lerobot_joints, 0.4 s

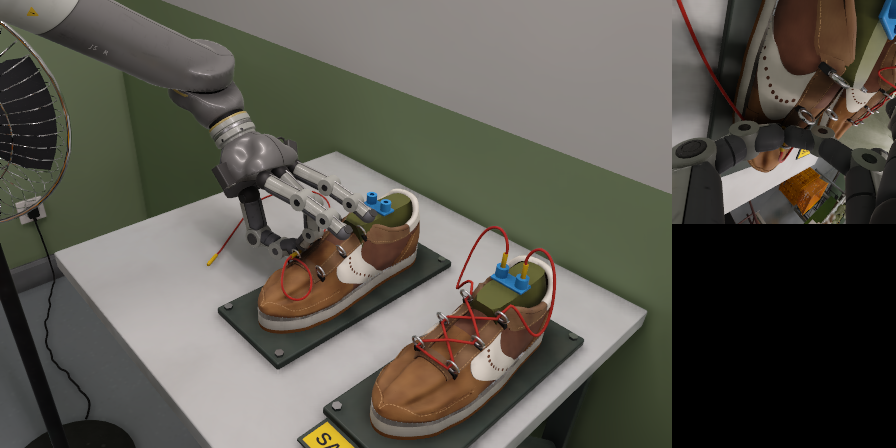R joints -40 51 -51 95 -24 67 78, 607 -135 79, -14 -67 -73, 1 -74 68, 0, tips 0 -12 158, 30 107 170, 0 9 160, -30 107 170. Torso joints 684. Camera 36 -491 551, 74 40 -54, 48 -87 3
{"j1.pos": -39.9, "j2.pos": 51.3, "j3.pos": -50.6, "j4.pos": 94.6, "j5.pos": -24.2, "j6.pos": 66.6, "j7.pos": 77.5, "grip.pos": 0, "thumb_x.pos": 0.0, "thumb_y.pos": -11.7, "thumb_z.pos": 157.9, "index_x.pos": 30.3, "index_y.pos": 107.1, "index_z.pos": 169.8, "middle_x.pos": 0.0, "middle_y.pos": 8.9, "middle_z.pos": 160.3, "ring_x.pos": -30.3, "ring_y.pos": 106.7, "ring_z.pos": 170.2, "t1.pos": 683.9}

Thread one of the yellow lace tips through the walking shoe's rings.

{"j1.pos": -39.8, "j2.pos": 48.0, "j3.pos": -50.6, "j4.pos": 97.3, "j5.pos": -21.4, "j6.pos": 61.5, "j7.pos": 79.7, "grip.pos": 0, "thumb_x.pos": 0.0, "thumb_y.pos": 2.9, "thumb_z.pos": 148.1, "index_x.pos": 30.3, "index_y.pos": 98.0, "index_z.pos": 175.5, "middle_x.pos": 0.0, "middle_y.pos": -14.1, "middle_z.pos": 143.3, "ring_x.pos": -30.3, "ring_y.pos": 98.8, "ring_z.pos": 174.8, "t1.pos": 684.0}
